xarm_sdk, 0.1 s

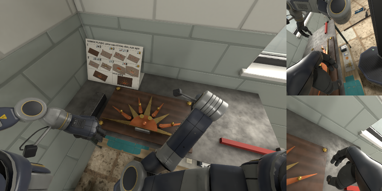R 388 -236 192, 0 0 -100, 84 -55 0, 34, tips 15 22 125, 24 71 126, 6 72 126, -10 40 66, -22 39 59. L 261 204 186, 0 -4 -100, 1 100 -4, 32, tips 15 -23 124, 24 -70 126, 6 -71 125, -10 -40 66, -22 -39 60. Base. Head 0 53. Camera 107 1 683, 60 0 -80, 0 -100 0
right.set_servo_cartesian([388.1, -236.1, 192.4, -180.0, 0.0, 56.9])
right.set_gripper_position(301)
right.move_thumb(15.2, 22.4, 124.5)
right.move_index(23.8, 71.2, 125.5)
right.move_middle(6.0, 71.5, 125.6)
right.move_ring(-9.9, 40.4, 66.2)
right.move_little(-21.5, 38.8, 59.5)
left.set_servo_cartesian([260.8, 203.9, 185.9, -177.9, 0.0, 179.7])
left.set_gripper_position(284)
left.move_thumb(15.2, -23.3, 124.2)
left.move_index(24.1, -70.2, 125.7)
left.move_middle(6.0, -70.5, 125.0)
left.move_ring(-9.7, -40.1, 65.9)
left.move_little(-21.5, -39.3, 59.7)
base.move(0.0, 0.0, 0.0)
head.move(0.0, 52.7)

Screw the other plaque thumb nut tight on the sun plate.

right.set_servo_cartesian([387.1, -238.0, 193.2, -180.0, 0.1, 56.9])
right.set_gripper_position(304)
right.move_thumb(15.1, 22.5, 124.5)
right.move_index(23.8, 71.5, 124.9)
right.move_middle(6.8, 71.8, 125.8)
right.move_ring(-9.9, 40.4, 66.3)
right.move_little(-21.3, 38.8, 59.5)
left.set_servo_cartesian([260.5, 204.1, 185.9, -177.9, 0.0, 179.7])
left.set_gripper_position(286)
left.move_thumb(15.8, -22.9, 124.2)
left.move_index(23.9, -70.8, 125.7)
left.move_middle(6.0, -70.8, 125.1)
left.move_ring(-9.7, -40.1, 65.5)
left.move_little(-21.4, -39.3, 59.7)
